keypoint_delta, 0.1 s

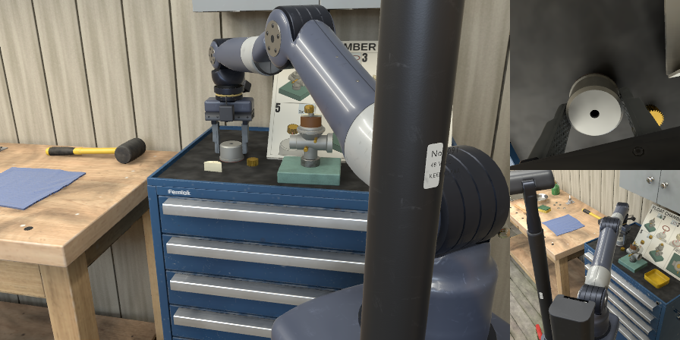R -65 339 1100, 0 100 1, 99 0 -14, 56. Base. Camera 366, -1 34 94, 100 2 0

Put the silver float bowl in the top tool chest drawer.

R500500500487500503514500499
